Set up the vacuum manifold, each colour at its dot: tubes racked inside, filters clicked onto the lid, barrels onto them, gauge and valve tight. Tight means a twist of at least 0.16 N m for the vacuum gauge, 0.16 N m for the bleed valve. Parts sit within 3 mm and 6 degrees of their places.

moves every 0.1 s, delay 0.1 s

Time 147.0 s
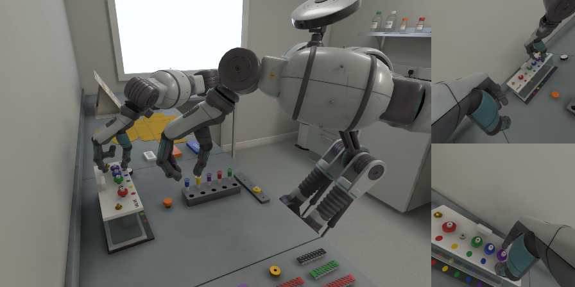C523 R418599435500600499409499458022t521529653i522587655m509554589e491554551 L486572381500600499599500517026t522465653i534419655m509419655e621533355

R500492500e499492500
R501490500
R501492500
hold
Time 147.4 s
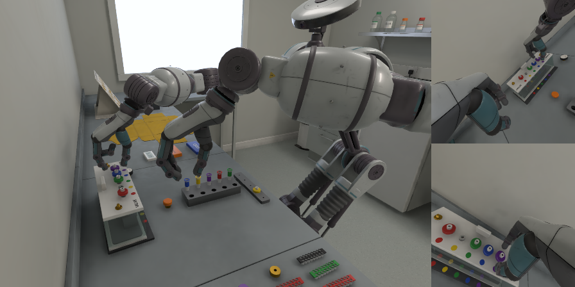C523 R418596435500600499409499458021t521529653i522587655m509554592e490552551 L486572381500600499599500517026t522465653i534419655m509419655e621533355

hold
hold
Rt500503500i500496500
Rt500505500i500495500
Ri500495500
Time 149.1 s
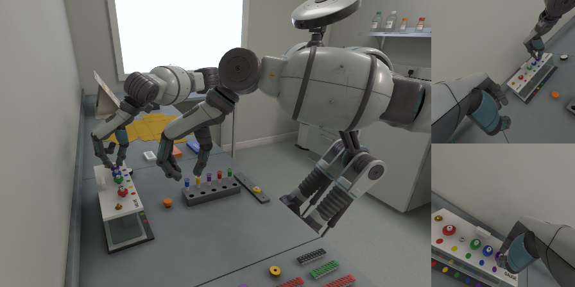C523 R418595435500600499409499458000t522544653i524572655m509554592e490552551 L486572381500600499599500517026t522465653i534419655m509419655e621533355

Rt501510497i502489496
R500502500t501507498i501492498m500500496
R500507500t500502499i500497499m500500496
R500512500m500500496
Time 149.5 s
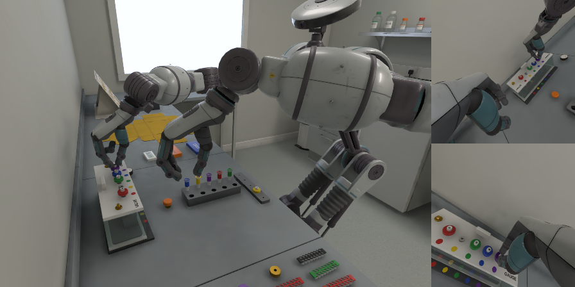C523 R418595434500600499409499458000t522545652i525569654m509554588e490552551 L486572381500600499599500517026t522465653i534419655m509419655e621533355

R500517501m500501498
R500521501i501495499
R500526500t501504499i501493498
R500528500t501505499m500500501
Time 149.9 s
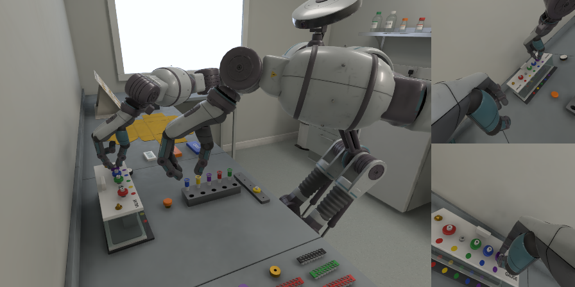C523 R418596434498600498409498458000t521544652i524571654m509555585e490553551 L486572381500600499599500517026t522465653i534419655m509419655e621533355

Rt501506499i501492498
R500523500t501507498i502491497
R500515500t501508498i502490497
R499507500t501508498i502489497m500500499
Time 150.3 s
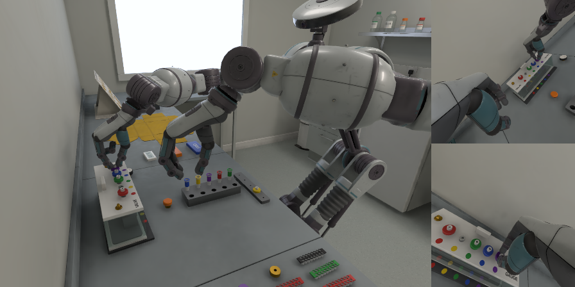C523 R418596434497600498409497458000t521545652i524571654m509555585e490554551 L487572381500600499599500517026t522465653i534419655m509419655e621533355

R500500500t501509497i502488496e500495500
R500496500e500493500
Rt502512496i502486495m500500498
Rt501509498i501491497
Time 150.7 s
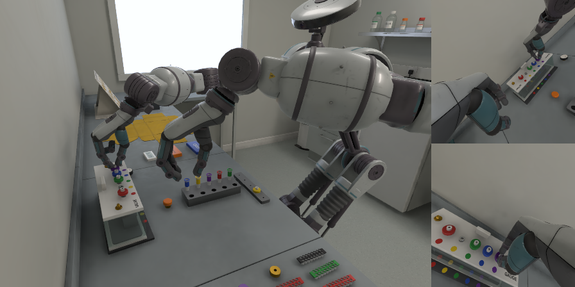C523 R418596434499600499409499458000t521545652i525568654m509555585e490552551 L486572381500600499599500517026t522465653i534419655m509419655e621533355

Rt500503500i500497499m500500499
Ri501496499
R503495501t501501499i501498499m500500501
R509483501t501493501i499507501m500500505
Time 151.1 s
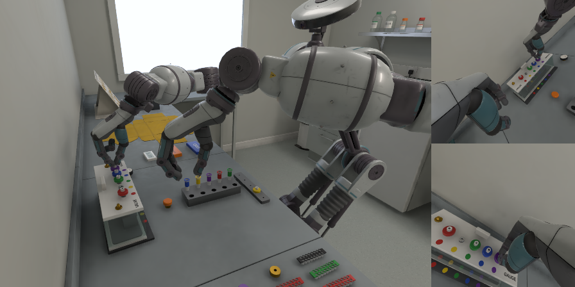C523 R418595434500600499409499458000t521549651i525565653m509555583e490551551 L486572381500600499599500517026t522465653i534419655m509419655e621533355

R521482502t500483502i497518502m500500507
R537494504t500481502i497521502m499500508e496500518
R547508506m500500503e496507522
R550513505m500500503e497509519
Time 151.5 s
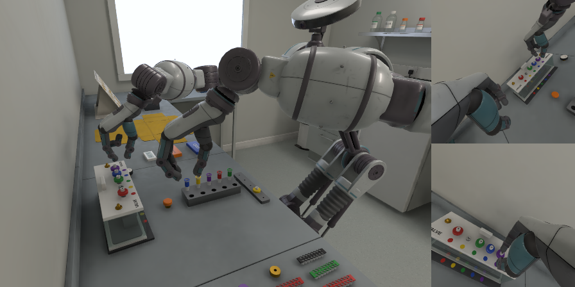C523 R427590435499600499409499458012t522535653i523580655m509554590e489550556 L486572381500600499599500517026t522465653i534419655m509419655e621533355

R550514505e499512517
R551515505e499510513
R551514505
R551515505501500499500
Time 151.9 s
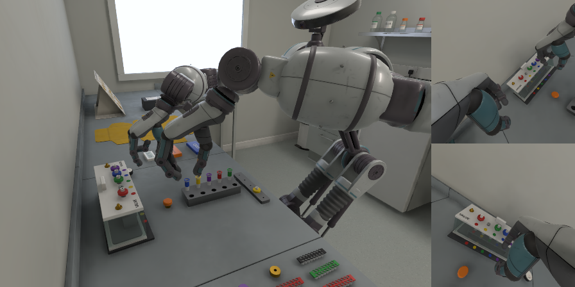C523 R448595437499600499409498458022t522529653i523587655m509554593e488554564 L486572381500600499599500517026t522465653i534419655m509419655e621533355

R551515505
R551515505e501509504
R550515505e501507502
R550514504e502510498
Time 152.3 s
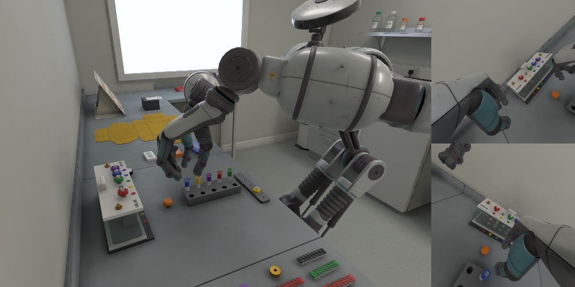C523 R470601440499600499409498458022t522528653i523587655m509554593e489560567 L486572381500600499599500517026t522465653i534419655m509419655e621533355

R551515504e503512496
R551514505e503512494
R551514505e503511493
R551515505e504513489
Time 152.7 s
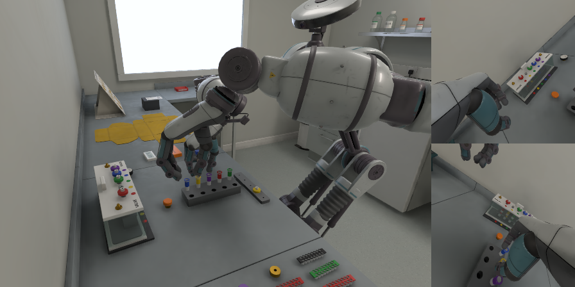C523 R491607442499600499409499458022t522528653i523587655m509554593e489564566 L486572381500600499599500517026t522465653i534419655m509419655e621533355

R550513504e505513487
R550514504e506514485
R550514504e506514484
R551514505e507514481
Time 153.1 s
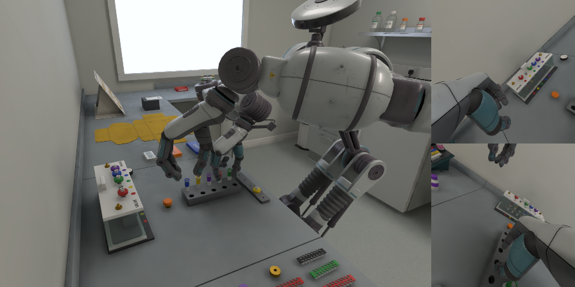C523 R512613444499600499409499458022t522528653i523587655m509554593e491570561 L486572381500600499599500517026t522465653i534419655m509419655e621533355

R549514505e508515480
R547513504e509514478
R535510503
R517505501
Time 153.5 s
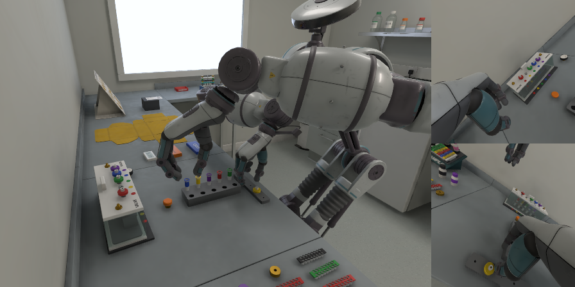C523 R533619446499600499409499458022t522528653i523587655m509554593e495576553 L486572381500600499599500517026t522465653i534419655m509419655e621533355

hold
hold
hold
R500507501
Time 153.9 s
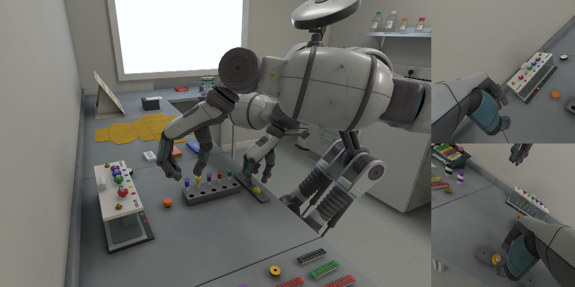C523 R537620446500600499409499458022t522528653i523587655m509554593e496577551 L486572381500600499599500517026t522465653i534419655m509419655e621533355

R501515501501500500500
R500519501
R500517500
R500511500
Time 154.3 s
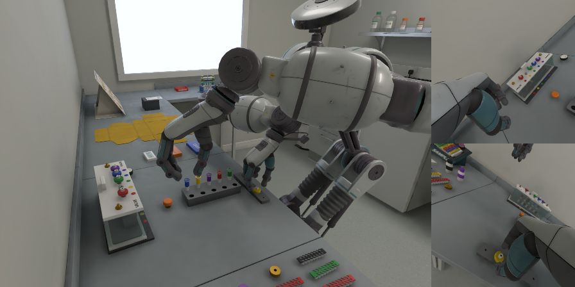C523 R538625447500600500409500458022t522528653i523587655m509554593e496580552 L486572381500600499599500517026t522465653i534419655m509419655e621533355

hold
hold
Rt500502500i500497500
Rt500506500i501494500
Ri501494500
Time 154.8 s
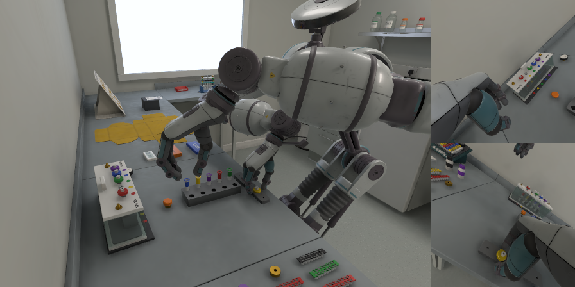C523 R538628447500600500409500458021t522529653i523587655m509554593e497582552 L486572381500600499599500517026t522465653i534419655m509419655e621533355

Rt500505500i501494500
Rt500504500i500499500
Rt500501499i500496499
Rt500505499i500493498m500500498
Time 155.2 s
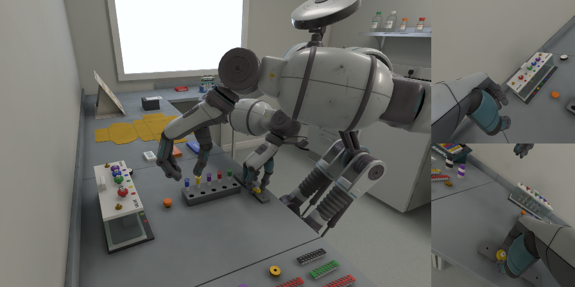C523 R538627447500600500409500458014t522534654i523582656m509554593e497582552 L486572381500600499599500517026t522465653i534419655m509419655e621533355

Rm500499496
R500498500t500506499i501493499
R499486499m500500496e497490498
R495473498t501507499i501494499m500500497e495484498
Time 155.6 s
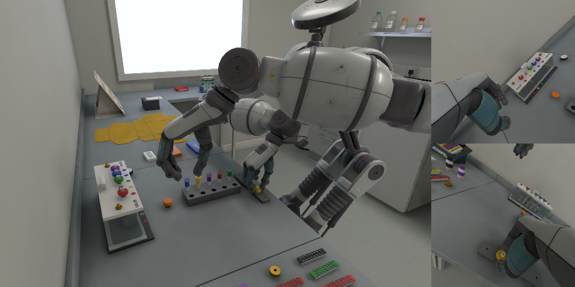C523 R538627447500600500409500458011t521535653i523579655m509554589e497581552 L486572381500600499599500517026t522465653i534419655m509419655e621533355

R480471493500499500500t501508498i501493498m500500496e493480503
R464478488t501510498i501491498m500500496e492482508
R453483484500498500500e492482511
R450486483500498499500t501511497i502489497m500500497e493484511
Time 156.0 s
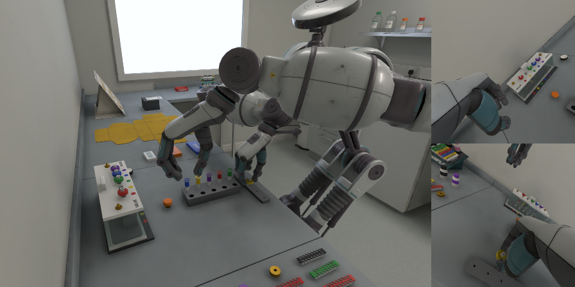C523 R527616443500600501410500457011t522535653i523579655m509554584e494574553 L486572381500600499599500517026t522465653i534419655m509419655e621533355

R450485483499498500500t501512497i502488497m500500497e494484509
R451486483499497500500m500500497e495486507
R451486483m500501497e496487505
R450487483499498500500e497487502
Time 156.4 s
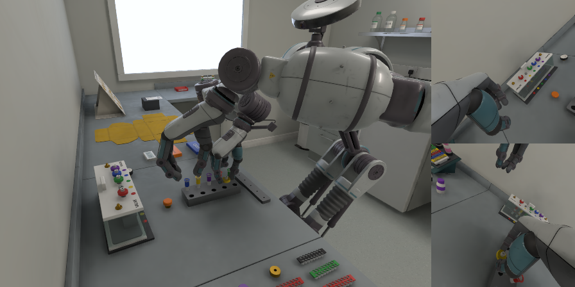C523 R506610436501600501412501453010t522536653i524579655m509554581e492567556 L486572381500600499599500517026t522465653i534419655m509419655e621533355

R450486483499498501500e497488500
R450486483499497501500e498488498
R451487483e499489495
R451486482499498500500e500489492
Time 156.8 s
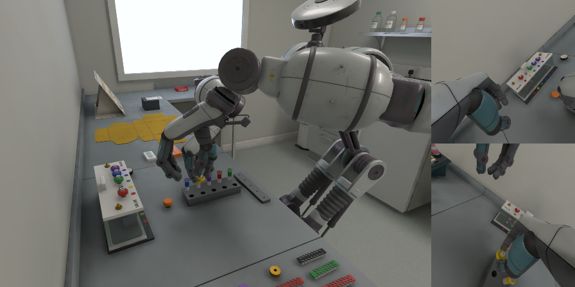C523 R485604428501600501413501450011t522536653i524579655m509555580e491562555 L486572381500600499599500517026t522465653i534419655m509419655e621533355

R451487482499497501500e500490490
R451487482499497501500e501489488
R450487483499498501500e502489486
R451486483499498501500e502479484
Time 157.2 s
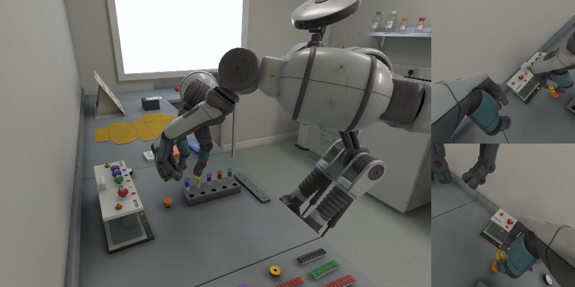C523 R465598421501600501415501447011t522536653i524579655m509555580e491557551 L486572381500600499599500517026t522465653i534419655m509419655e621533355

R451488483499498501500e502464482
R450486483499498501500e504463479
R450486483499498501500e508477474
R454490483499497501500e511493471
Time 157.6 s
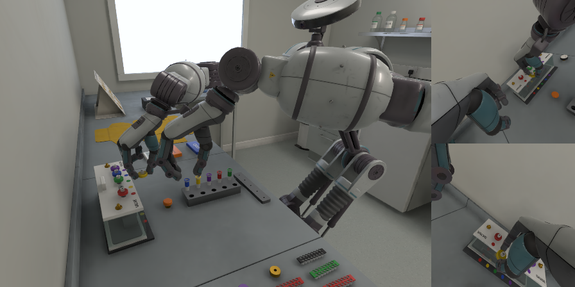C523 R444592414501600500417501445011t522536653i524579655m509555580e492544542 L486572381500600499599500517026t522465653i534419655m509419655e621533355

R466502487e510501478
R482516493
R493515498
R498506500t501510498i501490497m500501499
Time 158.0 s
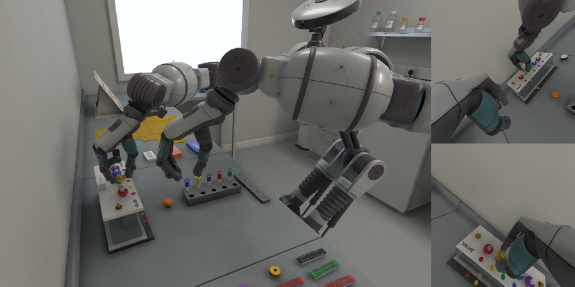C523 R432594409501600500418501443011t522536653i524579655m509555580e496543532 L486572381500600499599500517026t522465653i534419655m509419655e621533355

Rt501506499i501493498
Rt501505499i501494499m500500501
Ri501495499
Rm500499502
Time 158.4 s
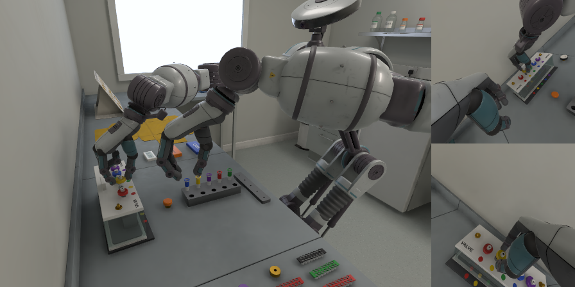C523 R432594410500600500418500443012t522535653i524579655m509556579e496544532 L486572381500600499599500517026t522465653i534419655m509419655e621533355

R500501499
hold
hold
hold
R501504500
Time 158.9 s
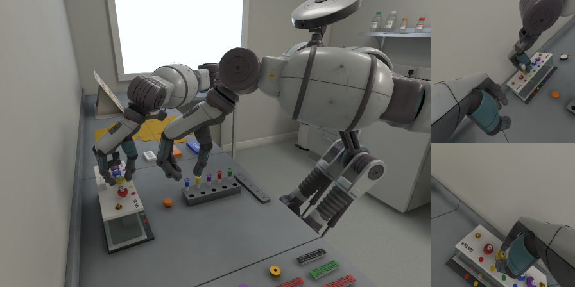C523 R432595409500600500418500443012t522535653i524579655m509555581e496544531 L486572381500600499599500517026t522465653i534419655m509419655e621533355

R501507500
R499507500
R497505500
R499505500
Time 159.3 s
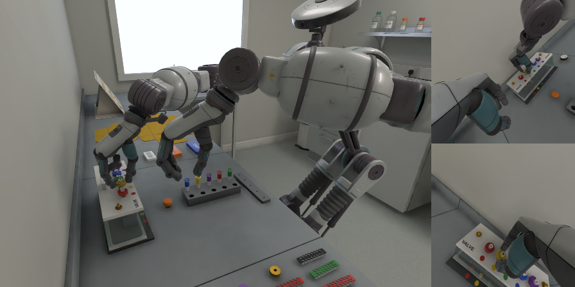C523 R431597409500600500418500443012t522535653i524579655m509555581e496546531 L486572381500600499599500517026t522465653i534419655m509419655e621533355

R500505500
R500503500
hold
hold
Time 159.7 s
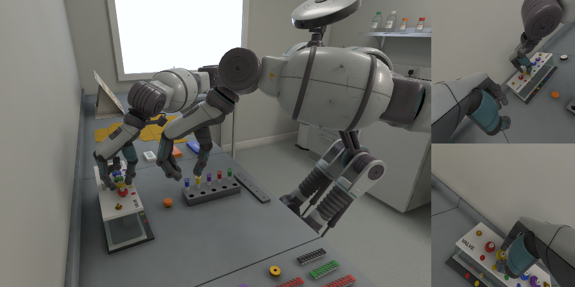C523 R431599409500600500418500443012t522535653i524579655m509555581e497547531 L486572381500600499599500517026t522465653i534419655m509419655e621533355

R500501500t500503499i500497499
Rt501500500i500499500
Rt500499500i500501500
hold
Rt500499500i500501500
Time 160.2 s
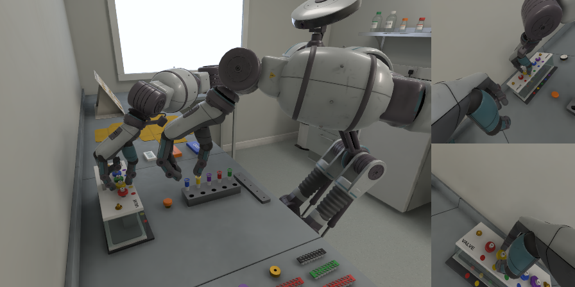C523 R431599409500600500418500443013t522534653i523580655m509555581e497547531 L486572381500600499599500517026t522465653i534419655m509419655e621533355

Rt500499500i500501500
Rt500495500i499506500
Rt500494500i499507500m500499506
Rt500496500i499505499m500500507
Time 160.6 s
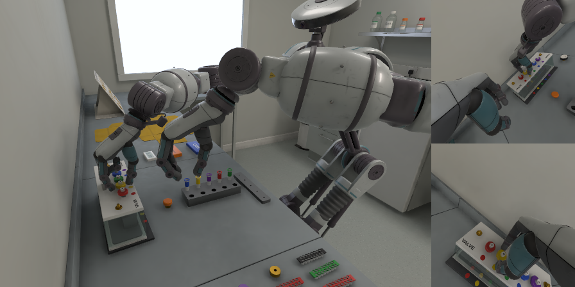C523 R431599409500600500418500443018t522531653i523584655m509555581e497547531 L486572381500600499599500517026t522465653i534419655m509419655e621533355

Rt500499500m500500508
Rt500501500m499500506
Rm500500503
R500498500m500500503
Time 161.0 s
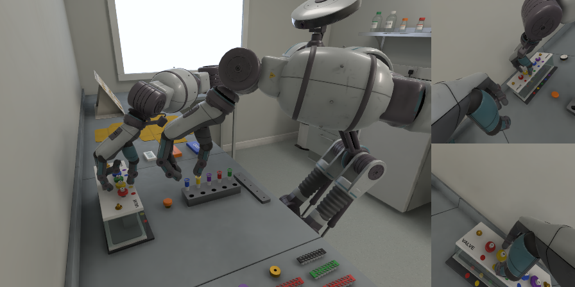C523 R431599409500600500418500443022t522529653i522587654m509554590e497547531 L486572381500600499599500517026t522465653i534419655m509419655e621533355

R500495500
R500492500
R500492500
R500494500
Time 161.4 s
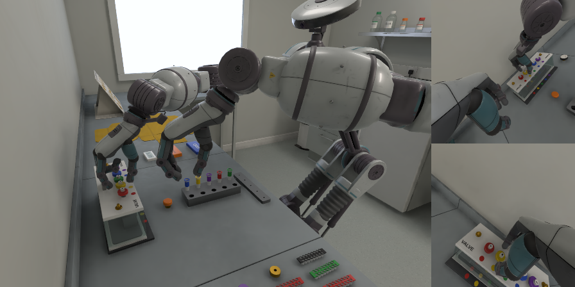C523 R431596409500600500418500443021t522529653i522587654m509554592e497546531 L486572381500600499599500517026t522465653i534419655m509419655e621533355

hold
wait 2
Rt500504500i500498500
Rt500505500i501496500
Ri500496500
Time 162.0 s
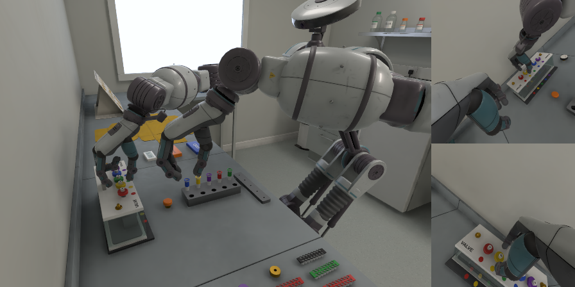C523 R431595409500600500418500443020t522530653i522587654m509554592e496545531 L486572381500600499599500517026t522465653i534419655m509419655e621533355

Rt499504500i500496500
Rt499504500i500497500
Rt500504500i501496500
Rt500504500i500496500
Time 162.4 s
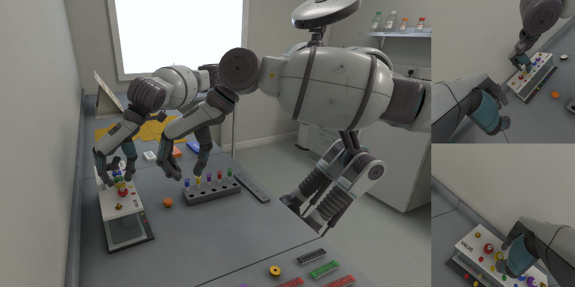C523 R431595409500600500418500443012t521535653i523582654m509554592e497545531 L486572381500600499599500517026t522465653i534419655m509419655e621533355

Rt500504500
Rt500504500i500496500
Rt500504500i500496500
Rt500504500
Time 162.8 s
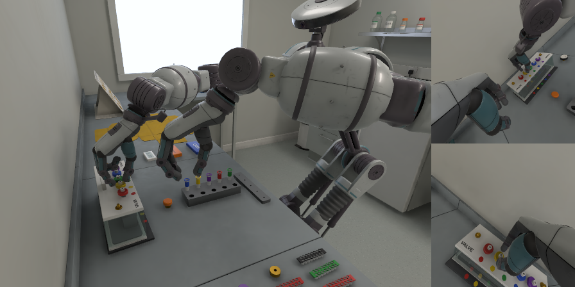C523 R431595409500600500418500443006t521540653i523578655m509554592e497545531 L486572381500600499599500517026t522465653i534419655m509419655e621533355

Rt500504500i501496500
Ri501496500
Rt500499500
Rt500503499i500499500
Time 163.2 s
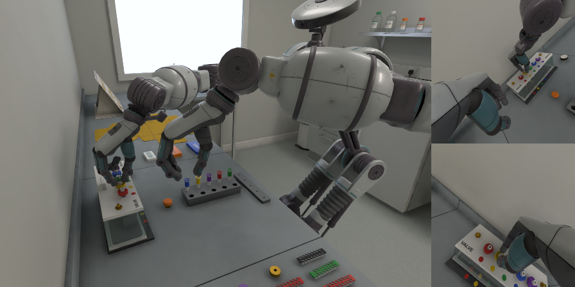C523 R431595409500600500418500443000t521544654i524573655m509554592e497545531 L486572381500600499599500517026t522465653i534419655m509419655e621533355

Rt501510497i501493497m500500498
Rt502518494i502486494m500499496
Rt502520493i503483493
R500503499m500500496
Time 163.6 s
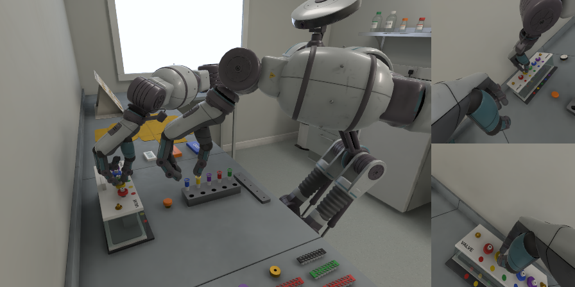C523 R431595409500600500418500443000t522546653i525570654m509554591e496545531 L486572381500600499599500517026t522465653i534419655m509419655e621533355

R500509499t502512496i501492498m500500496
R499516499m500500496
R499521500500500499500t502512496i501492497m500500496
R499526500t503514495i502490496m500500496
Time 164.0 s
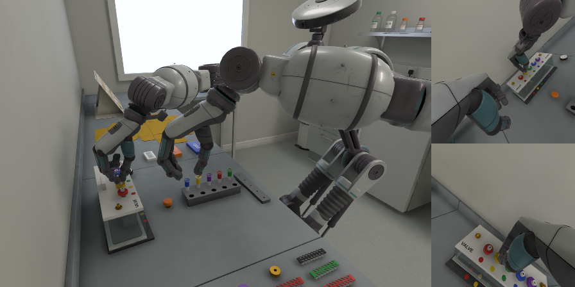C523 R431595409500600499418499443000t521551651i525565652m509554586e497545531 L486572381500600499599500517026t522465653i534419655m509419655e621533355

R499531500t503515495i502490496e500511500
R499533500t503515494i502489496m500501497
Rt503516494i502488496
R499529499
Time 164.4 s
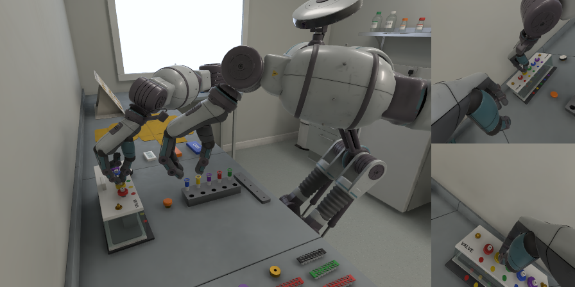C523 R431595409499600497418498443000t521551651i526565651m509554581e496546531 L487571382500600499599500517026t522465653i534419655m509419655e621533355

R499520499t503517494i502487496m500501498
R499512499
R499505500i502487495
R499502500i502487494
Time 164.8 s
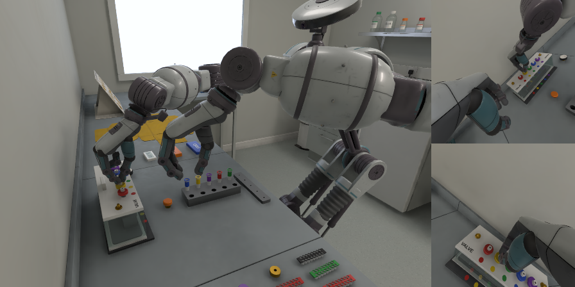C523 R431595409500600498418499443000t520551651i525565652m509555579e496545532 L486572381500600499599500517026t522465653i534419655m509419655e621533355

Ri502487495
R500502500t503516494
Rt501495502i499506503m500499514
Rt501500500i499503501
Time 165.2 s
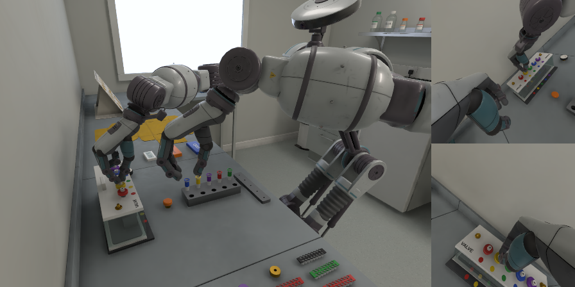C523 R431595409500600499418500443000t520551651i525565652m509556579e496545531 L486572381500600499599500517026t522465653i534419655m509419655e621533355

R500498504t501499500i499505501 L502505507500504500500i500501500m500501500
R500488512t501492501i499509501 L507510520501512500500t500496499i500503499m500503499
R500482526500499500500t501482501i498516501e488490530 L511514530501518501500t500500501i500501500m500501500
R500484541500498500500t500481501i498516501e484492546 L513515534501519501500t500500501
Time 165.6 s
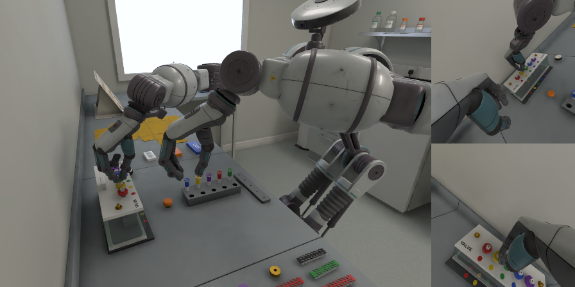C523 R431593411500600499418500443000t521548652i524571654m509555592e495544534 L487574384500600500600500509025t522465653i534420655m509420655e622534355

R500490551500498500500e483497554 L514516534500519500500m500499500
R499493553500498499500i499505500e486498556 L513516534500519500500
R499493553500497499500 L512516533501519500500
R499492552t500499500 L512516532502520500500
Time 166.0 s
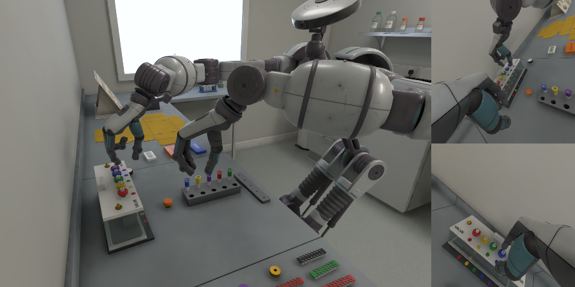C523 R431587430499600499419499441020t521530653i522586655m509555593e489542556 L492580399499600499598501481025t522465654i534420655m509420654e625536355

R500493552501498499500 L512516532502520500500
R501492553501498499500e498497551 L512515532501519501500
R500492553500497499500e500496552 L513516533501519501500
R499492553500497499500e503497552 L513515534501519500500
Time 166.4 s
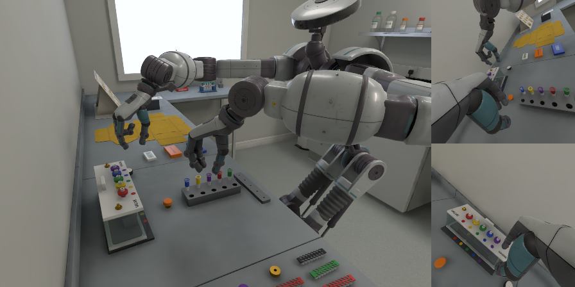C523 R431584452499600499421499438021t521529653i522587655m509555593e486542578 L497587412498600501589502454025t522465654i534420655m509420654e625537355

R500494553 L512516533501519500500
R500491552501498499500 L511515533501519500500
R500493552501497499500 L512517532501519500500
R499492552e511497547 L512516532501520500500
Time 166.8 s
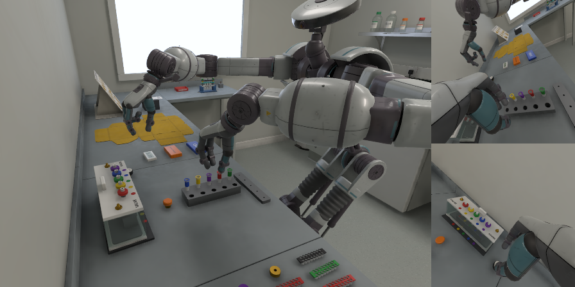C523 R431580474499600499424499436021t521529653i522587655m509555593e488541600 L502593427498600502573503431025t522465654i534420655m509420654e621537355

R499492553500498499500e512496545 L512515532501520500500
R500491553500498499500e514497545 L512515533501519500500e481497503
R500493553500497499500e516500544 L512516533501519500500
R499491552e517499541 L512515532501519500500
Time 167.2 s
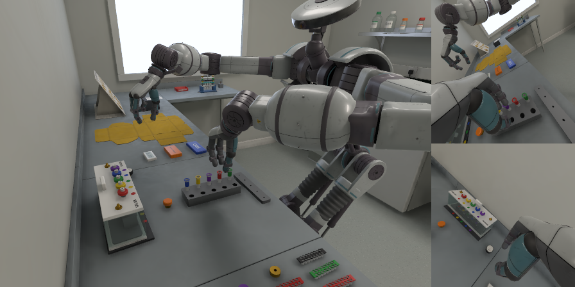C523 R432577496499600499426499433021t521529653i522587655m509555593e493541620 L508600440498600503550504413025t522465654i534420655m509420654e614537355

R500492551501498499500e518499539 L513516532500519500500
R500493548501498499500e518499535 L512515533500519500500
R500495536e515499527 L510512526501515500500
R500497517500499500500 L504506512
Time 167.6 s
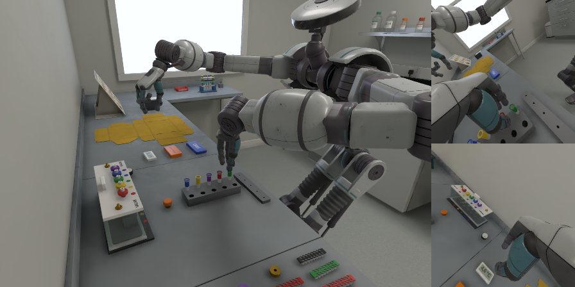C523 R432573518500600500428499431021t521529653i522587655m509555593e501540637 L513606454498600504524504403025t522465654i534420655m509420654e603536357

hold
R500500498
L500500499
L501505501
